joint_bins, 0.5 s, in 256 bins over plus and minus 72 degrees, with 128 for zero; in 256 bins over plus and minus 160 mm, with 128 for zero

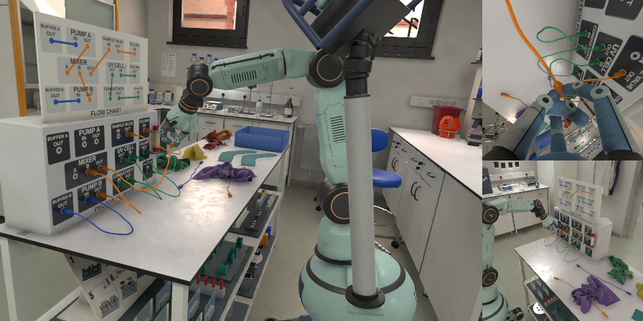R joints -15 -3 98 -34 53 61, 507 26 231, 49 -28 -83, 71 -43 56, 17, tips 0 28 101, 7 4 139, -9 -10 138. Torso joints 145. Base. Camera 10 928 455, 27 -93 -25, -95 -29 8

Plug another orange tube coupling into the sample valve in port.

117 131 136 110 153 189 30 128 128 128 128 128 128 128 128 128 128 128 128 128
